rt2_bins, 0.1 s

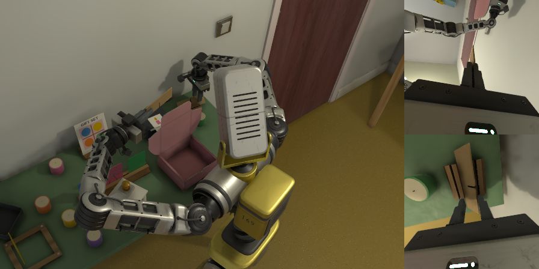R 523 -438 49, 0 0 -100, 95 -32 0, 29. L 415 6 390, 0 -100 0, 100 0 0, 2. Base. Camera -332 820 1592, 35 -54 -76, -79 -61 7

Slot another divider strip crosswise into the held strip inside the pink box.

0 126 129 127 128 128 128 187 128 128 128 128 128 128 245 128 128 128
